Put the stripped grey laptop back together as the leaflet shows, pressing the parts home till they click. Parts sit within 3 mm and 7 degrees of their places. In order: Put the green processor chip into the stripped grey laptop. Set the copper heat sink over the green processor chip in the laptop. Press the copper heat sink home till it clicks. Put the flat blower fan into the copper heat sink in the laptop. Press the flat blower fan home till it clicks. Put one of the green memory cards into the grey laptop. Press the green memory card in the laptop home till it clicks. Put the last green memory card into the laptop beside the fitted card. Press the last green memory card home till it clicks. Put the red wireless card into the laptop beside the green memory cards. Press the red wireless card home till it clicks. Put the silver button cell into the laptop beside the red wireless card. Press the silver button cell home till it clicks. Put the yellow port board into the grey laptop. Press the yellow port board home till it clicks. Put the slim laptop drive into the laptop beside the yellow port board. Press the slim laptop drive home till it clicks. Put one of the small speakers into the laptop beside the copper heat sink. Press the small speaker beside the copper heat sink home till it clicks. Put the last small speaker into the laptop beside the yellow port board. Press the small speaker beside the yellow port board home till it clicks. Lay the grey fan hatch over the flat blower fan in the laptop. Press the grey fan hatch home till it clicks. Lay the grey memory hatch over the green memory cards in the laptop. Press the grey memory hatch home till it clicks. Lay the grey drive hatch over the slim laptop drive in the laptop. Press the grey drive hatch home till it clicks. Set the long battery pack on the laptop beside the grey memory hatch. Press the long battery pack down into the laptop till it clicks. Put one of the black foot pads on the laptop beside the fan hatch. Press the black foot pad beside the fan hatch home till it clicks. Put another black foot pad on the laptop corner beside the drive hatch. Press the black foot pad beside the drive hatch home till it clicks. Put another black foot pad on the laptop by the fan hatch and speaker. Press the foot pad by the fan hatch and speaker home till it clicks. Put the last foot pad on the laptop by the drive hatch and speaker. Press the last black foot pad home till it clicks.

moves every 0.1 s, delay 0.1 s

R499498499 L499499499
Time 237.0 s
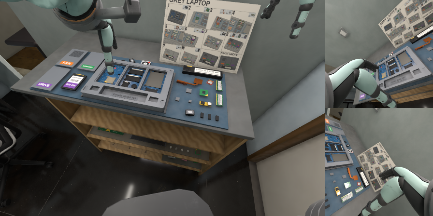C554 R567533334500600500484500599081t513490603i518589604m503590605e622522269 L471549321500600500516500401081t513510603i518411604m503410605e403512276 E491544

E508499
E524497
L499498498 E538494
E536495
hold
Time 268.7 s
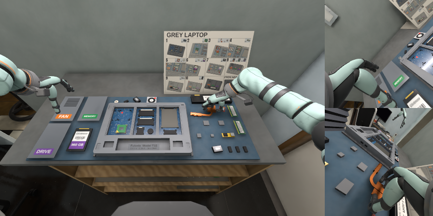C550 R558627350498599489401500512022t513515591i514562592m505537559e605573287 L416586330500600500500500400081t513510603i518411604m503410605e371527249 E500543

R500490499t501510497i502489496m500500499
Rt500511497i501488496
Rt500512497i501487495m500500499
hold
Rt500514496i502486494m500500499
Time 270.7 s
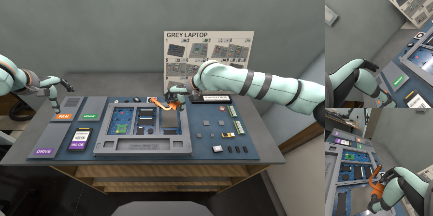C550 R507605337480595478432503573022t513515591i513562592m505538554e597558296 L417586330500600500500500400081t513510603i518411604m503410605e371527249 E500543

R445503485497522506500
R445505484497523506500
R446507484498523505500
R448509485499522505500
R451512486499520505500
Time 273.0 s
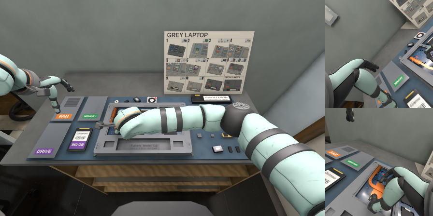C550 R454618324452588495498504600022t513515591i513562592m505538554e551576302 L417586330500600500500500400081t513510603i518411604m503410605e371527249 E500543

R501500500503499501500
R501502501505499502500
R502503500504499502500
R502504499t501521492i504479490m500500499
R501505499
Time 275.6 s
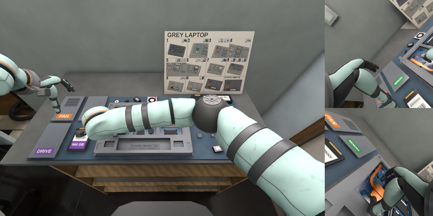C550 R454622325500600500497500600030t513510591i513568592m505536562e530566299 L417586330500600500500500400081t513510603i518411604m503410605e371527249 E500543

R500499499t501506500i501495500e498497500
R501500500e499494501
Ri501495500e500493501
R503498500t500503499i500495500
R505498501501500500500i500495500
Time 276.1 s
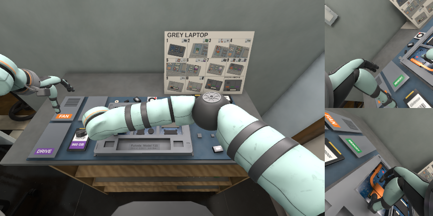C550 R455622325500600501497499600021t514516591i514562592m505536562e530564300 L417586330500600500500500400081t513510603i518411604m503410605e372527249 E500543

R505499502i500495500
R504499501501500501500t500502500i500495500
R503498501t501503500i501495500
R503498501501500500500t501504500i501495500
R503498501t501504500i501495500
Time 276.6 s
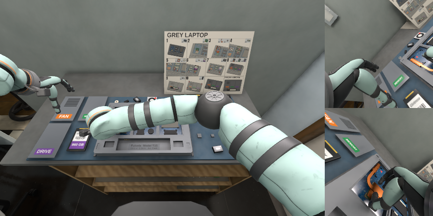C550 R456622326500600502497498600014t514519590i515555592m505536562e531564300 L417586330500600500500500400081t513510603i518411604m503410605e371527249 E500543

R503498500501500500500t500504500i500495500e500497501
Rt500504500i500495500
R502500500t500504500i500495500
R501502500t500504500i500495500
R501507499t500504500i500495500
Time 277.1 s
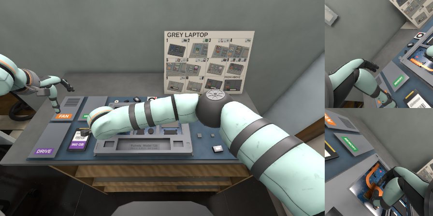C550 R457623327500600503497497600005t514525590i515548592m505536562e532563301 L417586330500600500500500400081t513510603i518411604m503410605e371527249 E500543

R501512499i501495499
R502515500t501503501
R502517501500500500500
R502517502t501502503
R502515503
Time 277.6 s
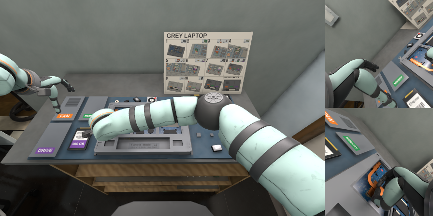C550 R456624328499600504496496600000t514528587i516544590m505536562e531565302 L417586331500600500500500400081t513510603i518411604m503410605e371527252 E500543

R501508503
R501498503t500497504i499502502
R501484503t501500503i500499500
R502473501t501505500i500496498m500500498
R502477497t501507498i501494497m500500497
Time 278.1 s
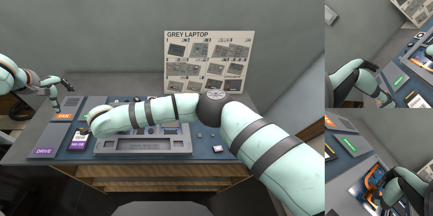C550 R457620327500600503496497600000t514527590i516544591m505536562e532563300 L417586330500600499500499400081t513510603i518411604m503410605e372527249 E500543

Rt500502501i500499501m500500501
Rt500504501
hold
Rt500505500
Rt500501499i500499499
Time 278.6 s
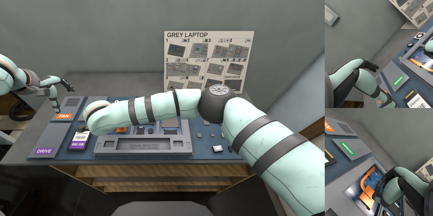C550 R457616327500600504496496600000t515533591i516543592m506536562e532560302 L417586330500600500500500400081t513510603i518411604m503410605e371527249 E500543

R501499499t501502498i501497498m500500499
Rm500500497
hold
Rt500502499m500500497
Rm500500498
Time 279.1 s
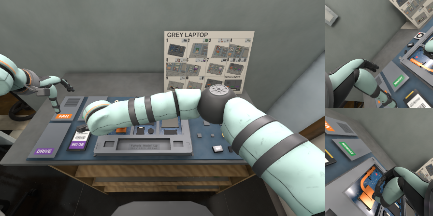C550 R457616327500600504496496600000t515533590i517542591m506536559e532560302 L417586330500600500500500400081t513510603i518411604m503410605e371527249 E500543

Rm500500498
Rt500501501i500500501
Rt500495506i498509509m499500509
Rt500479514i499526515m499506529
Rt498467514i502540512m499536545
Rt497464507i503534504m500548537
Rt499477500m501541518
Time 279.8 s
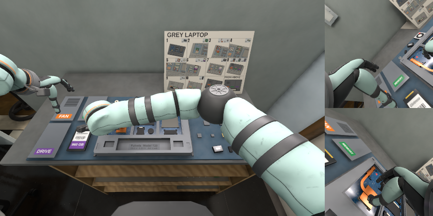C550 R457616327500600504496496600042t514509606i516575608m505552597e532560302 L417586330500600500500500400081t513510603i518411604m503410605e371527249 E500543

Rt500486497i503509497m500522503
Rm501513500
hold
hold
hold
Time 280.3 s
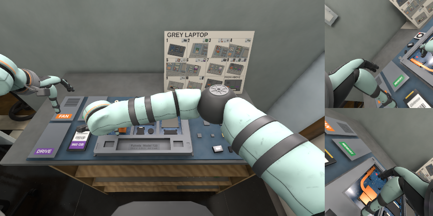C550 R457616327500600504496496600081t513489603i520585606m506589606e532560302 L417586330500600500500500400081t513510603i518411604m503410605e371527249 E500543

hold
Li501500500
Lm501500500
Li502500500m502500500
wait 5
R503495500500499500500t500505502i500497500m500494500 L505499501500502500500t500495501i500508501m500506500
R508492500500498500500t500511502i500491500m500489500 L509500503500505500500t500489501i500513501m500511500
R518491502500495500500t500511501i500491499m500489499e521493508 L516502506500509500500t500492501i500509501m500512500
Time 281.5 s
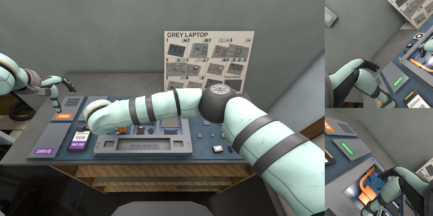C550 R458615327500600503495497600081t513491604i520582606m506587606e533560302 L418586330500600500498500400081t513508604i520416605m505414605e372527250 E500543

R528490504500491500500t500511500m500489499e534492511 L523504510500514500500t500495500i500504500m500505500
R539491507499486500500t500508500i500494499m500488500e548495511 L531508515501520500500t500495500i500502500m500504500
R547493509499484500500t500505499i500490500m500488501 L537511519501524500500t500497500i500501500m500501500
R551495509499483500500t500503498i500495500m500495500 L542513521500527500500t500492501i500504500m500504500e516508539
R551497508499482500500t500507499i500495500m500495500 L545514522500529500500t500499500i500499500m500501500
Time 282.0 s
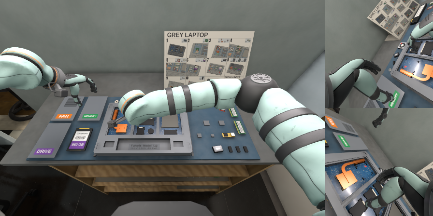C550 R477612331499600503472497596051t513505605i520569605m506568605e555557307 L433591339500600499463499407063t513498605i520423606m505423605e375530262 E500543

R551497508500482500500t500499500i500499500m500498500 L545515523501529500500t500495500i500502500m500503500
R551497509500483500500t500504500i500495500m500495500 L545518522501529500500t500502500i500499500m500499500
R550498509499483499500t500504500i500498500m500498500 L545519522501529500500m500499500
R550499509499483499500t500504500 L545520523501530499500t500502500m500499500
R550499509500483500500t500504500m500501500 L545521523501530499500
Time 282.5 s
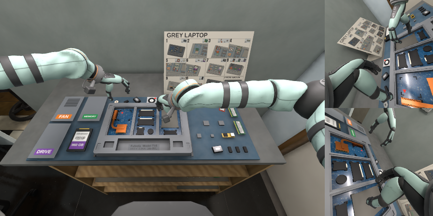C550 R504611336499600502442498581041t513511605i520565605m506564605e588556301 L458602352499600500419499441060t513497605i520424606m505424605e388540285 E500543

R550499508500482500500t500503500i500498500m500499500 L545522523501529500500
R550499508499482499500t500502500i501500500m500501500 L543523521501527500500
R551499509499482499500 L539524519501525500500
R550499509500482499500i500501500m500501500 L531523515501521500500
R549499508500482499500 L523520510500516500500
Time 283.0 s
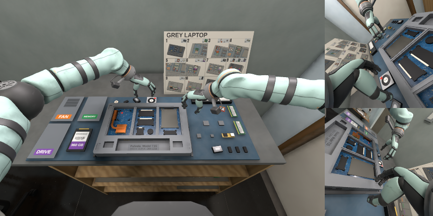C550 R532611341498600500418498557039t513513605i520564605m506565605e609551288 L481615364500600500401500490060t513497605i520424606m505424605e416558302 E500543

R548500508500482500500 L513515505501509500500
R548500508500482500500 L505510501501504500500
R548499508500482499500 L500506500
R548499508500482499500 L499503499
R547499508500482499500
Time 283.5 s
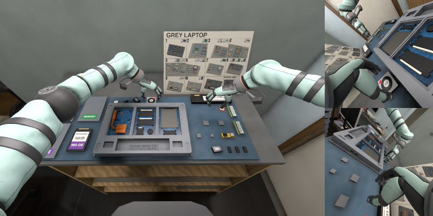C550 R560612347499600500404499527039t513513605i520565605m506565605e617554280 L486622367500600500400500502060t513497605i520424606m505424605e434565305 E500543

R544499508500483499500
R537499506500486499500
R528499504500489498500
R517498502500493498500
R507498501500496499500
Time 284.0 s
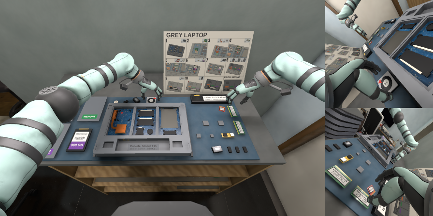C550 R581612351499600500400499501039t513513605i520565605m506565605e614557282 L486623367500600500400500502060t513497605i520424606m505424605e434565305 E500543

R502499500
hold
R499498498
hold
hold
hold
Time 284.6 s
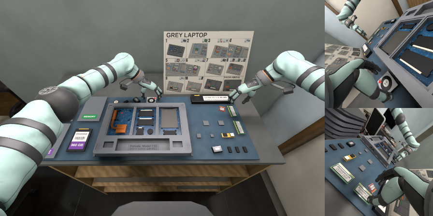C550 R583612351499600500400499499039t513513605i520565605m506565605e613558283 L486623367500600500400500502060t513497605i520424606m505424605e434565305 E500543

R498498499 L498498497
R497497498
L498498497
hold
hold
hold
